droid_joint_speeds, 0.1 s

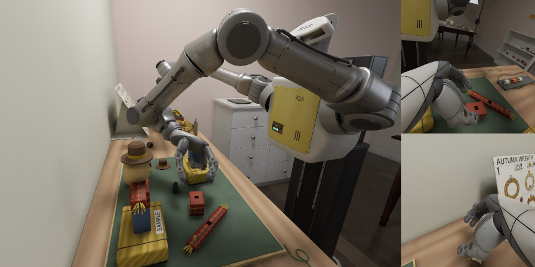R joints 91 82 -84 112 -120 66 -60, 657 -306 938, 39 33 -86, 64 -76 0, 50, tips 13 18 134, 26 84 136, 7 83 136, -11 43 71. L joints 119 15 -138 74 -41 104 50, 528 129 892, 16 75 -65, 98 -20 0, 50, tips 13 -17 134, 26 -83 135, 7 -84 136, -11 -43 71. Torso joints 564. Base. Camera 665 553 1156, -31 -90 -31, -95 31 3

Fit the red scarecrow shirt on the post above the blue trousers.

[0.00, 0.00, 0.00, 0.00, 0.00, 0.00, 0.00, 0.52, 0.000, 0.000, 0.000, 0.000, 0.000, 0.000, 0.000, 0.000, 0.000, 0.000, 0.000, 0.000, -0.04, -0.07, -0.01, -0.01, -0.04, 0.00, 0.00, 0.52, 0.000, 0.000, 0.000, 0.000, 0.000, 0.000, 0.000, 0.000, 0.000, 0.000, 0.000, 0.000, 0.000, 0.000, 0.000, 0.00]
